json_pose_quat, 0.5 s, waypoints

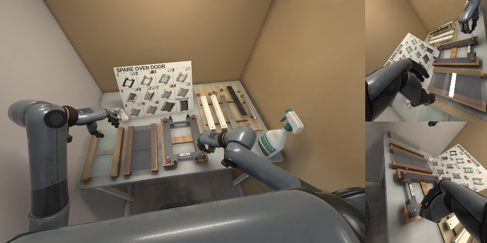R 368 -149 75, 0 0 -100, 71 70 0, 10, tips 18 32 124, 25 59 125, 6 58 125, -13 42 59. L 449 241 207, 0 -1 -100, -70 71 -1, 45, tips 17 -16 124, 26 -78 124, 6 -78 124, -15 -78 121. Base. Camera 121 -10 674, 57 -8 -82, -14 -99 0
{"right": {"position": [0.368, -0.149, 0.075], "rotation": [0.002, 0.385, 0.923, 0.001], "gripper": 0.010, "thumb": [0.018, 0.032, 0.124], "index": [0.025, 0.059, 0.125], "middle": [0.006, 0.058, 0.125], "ring": [-0.013, 0.042, 0.059]}, "left": {"position": [0.449, 0.241, 0.207], "rotation": [0.001, -0.381, 0.925, -0.003], "gripper": 0.045, "thumb": [0.017, -0.016, 0.124], "index": [0.026, -0.078, 0.124], "middle": [0.006, -0.078, 0.124], "ring": [-0.015, -0.078, 0.121]}, "base": [0.000, 0.000, 0.000]}

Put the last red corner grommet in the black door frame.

{"right": {"position": [0.363, -0.142, 0.068], "gripper": 0.000, "thumb": [0.018, 0.040, 0.121], "index": [0.025, 0.054, 0.124], "middle": [0.006, 0.055, 0.123], "ring": [-0.013, 0.041, 0.059]}, "left": {"position": [0.449, 0.242, 0.206], "rotation": [0.002, -0.381, 0.925, -0.005], "middle": [0.006, -0.077, 0.124]}}
